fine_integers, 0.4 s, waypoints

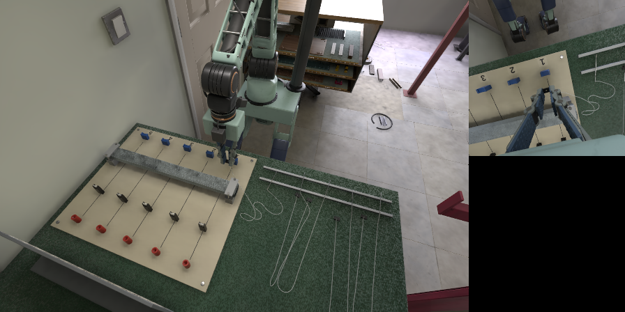R 471 15 77, 0 1 -100, -1 100 1, 15. Base. Camera 873 201 644, -58 -23 -78, -35 94 -2
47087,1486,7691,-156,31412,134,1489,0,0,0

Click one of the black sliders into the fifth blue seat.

45591,-13508,7677,-65,31425,40,0,-5,9,1
